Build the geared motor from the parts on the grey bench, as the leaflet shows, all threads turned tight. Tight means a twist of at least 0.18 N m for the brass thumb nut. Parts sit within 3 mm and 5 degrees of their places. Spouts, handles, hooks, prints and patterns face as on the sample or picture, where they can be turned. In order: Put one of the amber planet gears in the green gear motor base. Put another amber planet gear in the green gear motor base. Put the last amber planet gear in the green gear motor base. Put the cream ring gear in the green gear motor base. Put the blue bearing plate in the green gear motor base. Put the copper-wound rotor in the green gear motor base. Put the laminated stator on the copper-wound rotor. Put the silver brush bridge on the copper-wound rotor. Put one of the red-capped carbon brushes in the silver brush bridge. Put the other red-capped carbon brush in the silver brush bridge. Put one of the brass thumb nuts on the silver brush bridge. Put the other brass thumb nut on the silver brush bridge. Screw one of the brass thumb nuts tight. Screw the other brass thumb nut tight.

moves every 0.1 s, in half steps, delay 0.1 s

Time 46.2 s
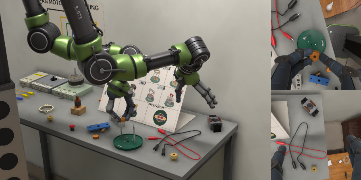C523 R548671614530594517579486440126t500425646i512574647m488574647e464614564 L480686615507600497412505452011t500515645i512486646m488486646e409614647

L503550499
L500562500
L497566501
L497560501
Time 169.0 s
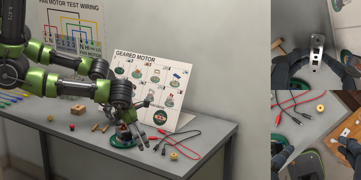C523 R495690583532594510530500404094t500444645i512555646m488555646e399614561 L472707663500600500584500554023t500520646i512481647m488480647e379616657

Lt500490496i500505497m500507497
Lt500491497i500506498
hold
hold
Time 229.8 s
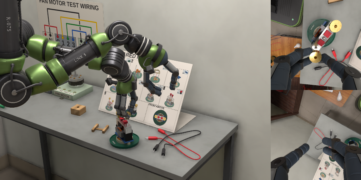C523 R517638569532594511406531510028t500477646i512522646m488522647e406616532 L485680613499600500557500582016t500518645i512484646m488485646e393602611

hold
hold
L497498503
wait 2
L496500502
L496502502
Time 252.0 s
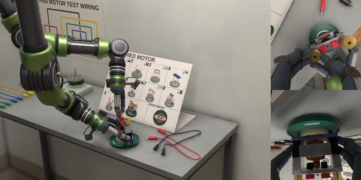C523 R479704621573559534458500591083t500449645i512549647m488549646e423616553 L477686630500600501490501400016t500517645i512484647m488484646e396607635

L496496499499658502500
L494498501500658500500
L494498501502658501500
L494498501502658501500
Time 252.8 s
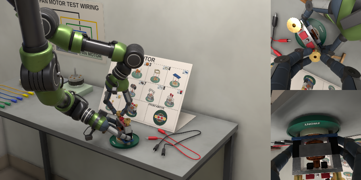C523 R479704621573559534458500591083t500449645i512549647m488549646e423616553 L476686630501600498404501530016t500517645i512484647m488484646e413596628

L499498504504660498500
L499498504504660498500
L500498503504660498500
L500498503504660495500
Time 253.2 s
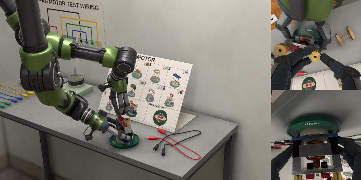C523 R479704621573559534458500591083t500449645i512549647m488549646e423616553 L477686631500600498458502591016t500517645i512484647m488484646e404603624

L503498502504660495500
L502498501504660495500
L503498500504660495500
L501498498502658494500
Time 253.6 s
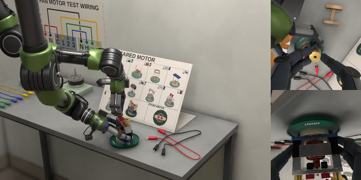C523 R479704621573559534458500591083t500449645i512549647m488549646e423616553 L477686631498600498539502592016t500517645i512484646m488484646e389610625

L501498498500648493500
L501498498500626493500
L500498500500596493500
L500498500500560493500
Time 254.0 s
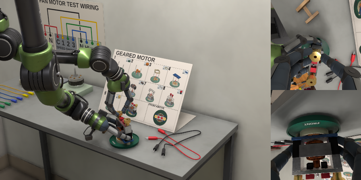C523 R479704621573559534458500591083t500449645i512549647m488549646e423616553 L477686630497600499591503540016t500518645i512485646m488485646e378614627

hold
hold
hold
hold
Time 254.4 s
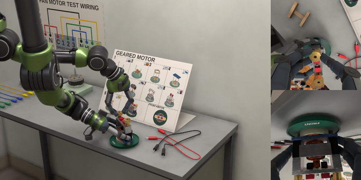C523 R479704621573559534458500591083t500449645i512549647m488549646e423616553 L477686630500600500597501522016t500517645i512484646m488484646e375614628

hold
Lt500494498i500505498m500504498
Lt500499500i500501500m500501500
Lt500501500i500499500m500499500
Lt500503500i500498500m500498500
Lt500504500i500497500m500497500
Li500497500m500497500
L498498499
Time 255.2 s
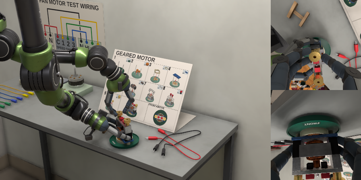C523 R479704621573559534458500591083t500449645i512549647m488549646e423616553 L477686631500600500598500522023t500521645i512481647m488481647e375614628

Li500497500m500498500
L498498499500492500500t500501500m500498500
L498498499500470500500
L500498500500440500500
L499498502502404501500
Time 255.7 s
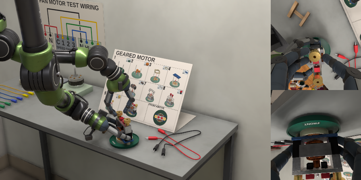C523 R479704621573559534458500591083t500449645i512549647m488549646e423616553 L477686631500600500597500526027t500523645i512478647m488478647e375614628

L499498502502376501500
L498498503502358501500
L500496503503348500500
L499496502503344500500
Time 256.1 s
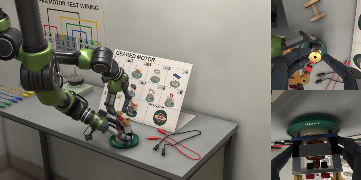C523 R479704621573559534458500591083t500449645i512549647m488549646e423616553 L477686631499600499568502574028t500523645i512478647m488478647e381613626

L498496503504342501500
L496496502503342502500
L494496501503342502500
L493496500503342502500
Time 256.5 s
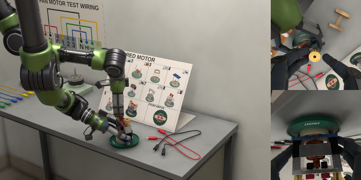C523 R479704621573559534458500591083t500449645i512549647m488549646e423616553 L477686631500600499492501600028t500523645i512478647m488478647e395607624

L494496498502342504500
L494496498500342503500
L494494498500342503500
L494494498500342503500
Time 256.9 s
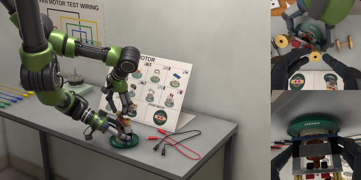C523 R479704621573559534458500591083t500449645i512549647m488549646e423616553 L476686630501600500420501560028t500523645i512478647m488478647e409599625

L494496498499342504500
L497496498499342504500
L497496498498342503500
L498498496499342502500
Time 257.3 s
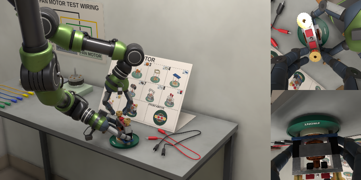C523 R479704621573559534458500591083t500449645i512549647m488549646e423616553 L476686630501600500402501481028t500523645i512478647m488478647e413596631

L498498496499342502500
L498498496499342502500
L498496496496342502500
L500496497497342500500
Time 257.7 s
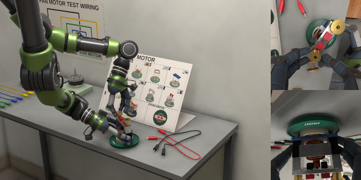C523 R479704621573559534458500591083t500449645i512549647m488549646e423616553 L477686630501600501440501420028t500523645i512478647m488478647e404603635

L500498497497342500500
L501498498497342500500
L500498500498342499500
L500498500498344499500
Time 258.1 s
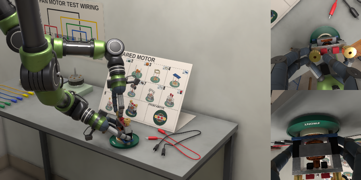C523 R479704621573559534458500591083t500449645i512549647m488549646e423616553 L477686630499600501529501404028t500523645i512478647m488478647e389610634

L499498502500352497500
L500498500500372497500
L498498499500400497500
L500498497500436497500
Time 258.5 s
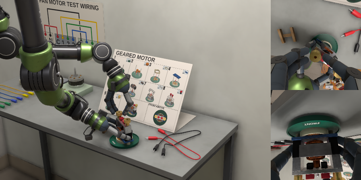C523 R479704621573559534458500591083t500449645i512549647m488549646e423616553 L477686631499600500589501454028t500523645i512478647m488478647e378614631

hold
hold
hold
L498500499
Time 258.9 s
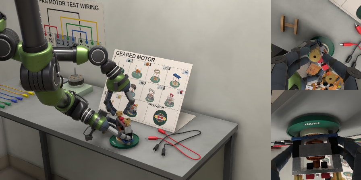C523 R479704621573559534458500591083t500449645i512549647m488549646e423616553 L477686630500600500598500480028t500523645i512478647m488478647e375614630

hold
Lt500496501i500506500m500505500
hold
Lt500496500m500505500
Lt500494500i500506500m500505500
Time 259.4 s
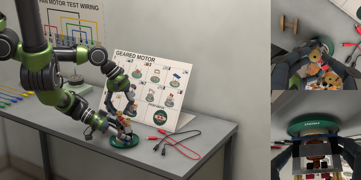C523 R479704621573559534458500591083t500449645i512549647m488549646e423616553 L477686630500600500598500480022t500520646i512481647m488481647e375614630

L497498498500504500500t500494500i500501500m500501500
L498498499500524500500t500498499i500503499m500502499
L500498497500552500500t500494497i500506498m500506498
L500500497500588500500t500491495i500510496m500509496
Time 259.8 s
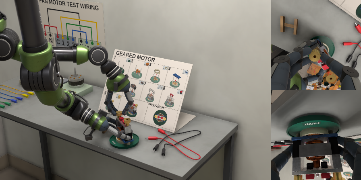C523 R479704621573559534458500591083t500449645i512549647m488549646e423616553 L477686630500600500597500478018t500518647i512482647m488482647e375614630

L498498496501618498500t500489495m500509497
L498498496500640497500i500510496
L498496496498652496500i500509497
L498496496497656498500
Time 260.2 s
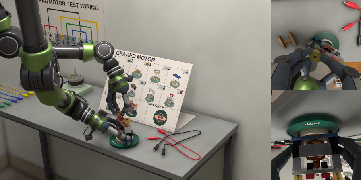C523 R479704621573559534458500591083t500449645i512549647m488549646e423616553 L477686630499600501566502425016t500517645i512484646m488484646e380613632

L496496495497658498500
L495496496496658499500
L494496498497658500500
L496496499497658500500
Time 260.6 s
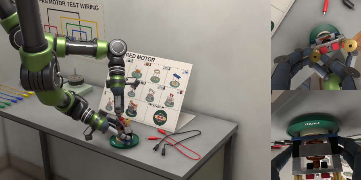C523 R479704621573559534458500591083t500449645i512549647m488549646e423616553 L477686630500600501499501400016t500517645i512484647m488484646e394608634

L496496499499658502500
L494496501499658502500
L494496501500658500500
L494496501502658501500
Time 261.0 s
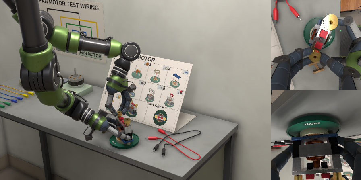C523 R479704621573559534458500591083t500449645i512549647m488549646e423616553 L476686630501600500425501434016t500517645i512484647m488484646e408600634

L496496502502658501500
L496498502502658501500
L498498503502660501500
L498498503503660500500
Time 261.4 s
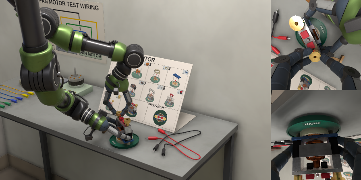C523 R479704621573559534458500591083t500449645i512549647m488549646e423616553 L476686630501600499401501511016t500517645i512484647m488484646e413596629

L499498504503660500500
L499498504504660498500
L500498503504660498500
L500498503502660497500
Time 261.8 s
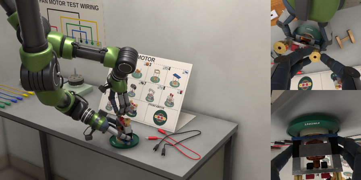C523 R479704621573559534458500591083t500449645i512549647m488549646e423616553 L476686631500600498450501587016t500517645i512484647m488484646e405602624

L502498501502660497500
L502498501502660497500
L503498500502660494500
L501498498502658494500
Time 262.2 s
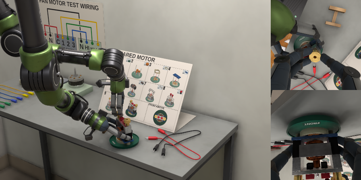C523 R479704621573559534458500591083t500449645i512549647m488549646e423616553 L477686631498600498531502595016t500517645i512484647m488484646e391610624

L501498498500654493500
L500496497500634493500
L500496497500610493500
L500496497500572493500
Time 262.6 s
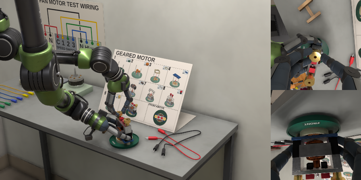C523 R479704621573559534458500591083t500449645i512549647m488549646e423616553 L477686630497600499589503545016t500517645i512485646m488484646e379614627

hold
L500498500499518494500
hold
hold
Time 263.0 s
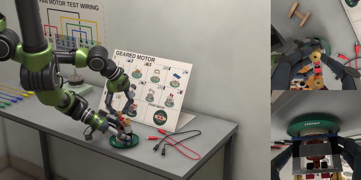C523 R479704621573559534458500591083t500449645i512549647m488549646e423616553 L477686630500600500597500523016t500517645i512485646m488484646e375614628

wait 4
Lt500494499i500505499m500504499
Lt500499500i500501500m500501500
Lt500501500i500499500m500499500
L498498499t500503500i500498500m500498500
Lt500504499i500497499m500497499
Li500497500m500497500
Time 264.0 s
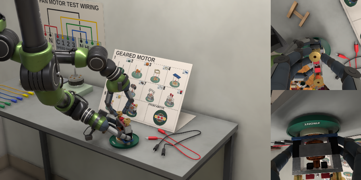C523 R479704621573559534458500591083t500449645i512549647m488549646e423616553 L477686630500600500597500522020t500519645i512482647m488482647e375614628

Lt500501500i500497500m500497500
Lt500501500i500497500
L498498499500490500500t500501501
L498496499502468501500m500499500
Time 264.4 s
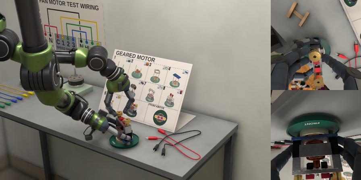C523 R479704621573559534458500591083t500449645i512549647m488549646e423616553 L477686630500600500597500522026t500522645i512479647m488479647e375614628

L500496500502436501500
L499496502500402503500t500501500
L500498503500374500500
L498498503500356500500
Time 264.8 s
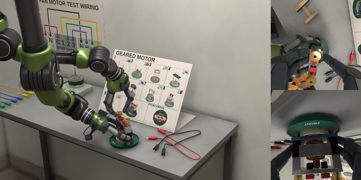C523 R479704621573559534458500591083t500449645i512549647m488549646e423616553 L477686631499600499584501554028t500523645i512478647m488478647e377614627

L500496503503346500500
L498496503503342500500
L498496503504342501500
L496496502503342502500
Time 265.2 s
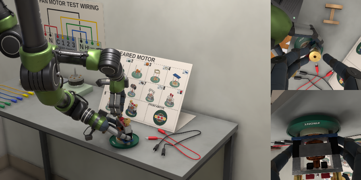C523 R479704621573559534458500591083t500449645i512549647m488549646e423616553 L477686631500600498530502595028t500524645i512478647m488478647e388611625

L496496499503342502500
L494496498502342504500
L493496500502342504500
L493496500500342503500
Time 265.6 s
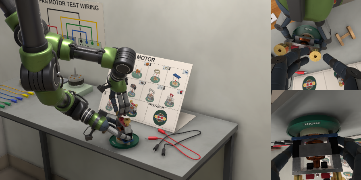C523 R479704621573559534458500591083t500449645i512549647m488549646e423616553 L476686631501600499441501581028t500524645i512478647m488478647e403603624

L494494498500342503500
L494496498500342503500
L495496496499342504500
L497496498499342504500
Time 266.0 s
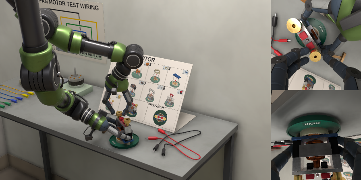C523 R479704621573559534458500591083t500449645i512549647m488549646e423616553 L476686630501600500400501510028t500524645i512478647m488478647e413597628

L498496496498342503500
L497496498499342502500
L498498496499342502500
Rm500475497 L498498496499342502500
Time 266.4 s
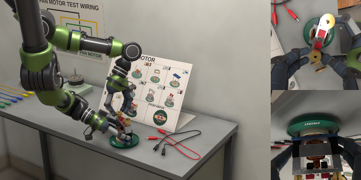C523 R479704621573559534458500591083t500449645i512549647m488549646e423616553 L477686630501600501426501433028t500524645i512478647m488478647e410599633

L498498496497342500500
L500496497497342500500
L500498497497342500500
L501498498497342500500
